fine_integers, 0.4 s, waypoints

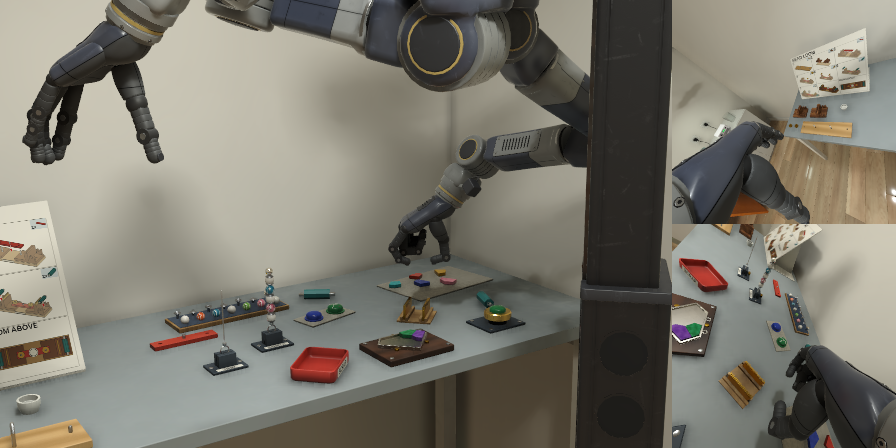R 243 -422 87, 0 0 -100, 96 27 0, 23, tips 16 21 106, 17 73 108, 6 44 74, -10 41 66, -22 39 59. L 423 396 440, 0 0 -100, -100 0 0, 96, tips 15 12 123, 21 -106 124, 4 -106 125, -13 -107 122, -28 -104 102. Base. Camera -77 1244 586, 27 -93 -24, -96 -27 -3
24286,-42187,8715,-18945,-24995,-22,2275,1646,2060,10620,1684,7299,10759,634,4371,7392,-1005,4058,6562,-2156,3894,5915,42320,39562,43995,22215,-22211,-49,9600,1509,1202,12308,2107,-10567,12423,400,-10621,12530,-1251,-10688,12155,-2812,-10439,10221,0,0,0

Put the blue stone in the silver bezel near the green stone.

25374,-48492,7639,-24157,-20101,42,2258,1610,2040,10621,1598,7330,10751,635,4363,7366,-1008,4059,6521,-2123,3909,5878,42319,39583,43995,22207,-22204,-33,9600,1509,1202,12308,2107,-10567,12423,400,-10621,12529,-1251,-10688,12155,-2812,-10439,10221,9,-12,-1
